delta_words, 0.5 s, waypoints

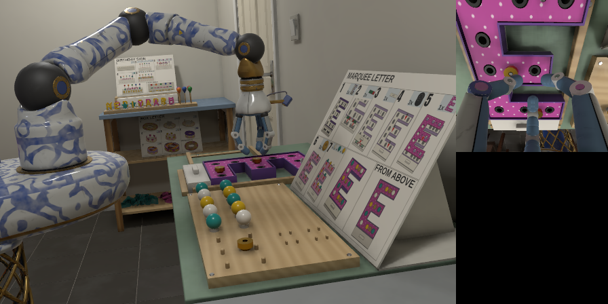R 55 242 1137, 1 100 0, -35 0 -94, 33, tips 0 -24 146, 21 11 146, -21 14 146. Base. Camera 304, -2 21 98, 100 7 0

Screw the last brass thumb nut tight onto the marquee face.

R left 15 up 2 near 143 ccw 31 open 2t500499500i501502500m500500500
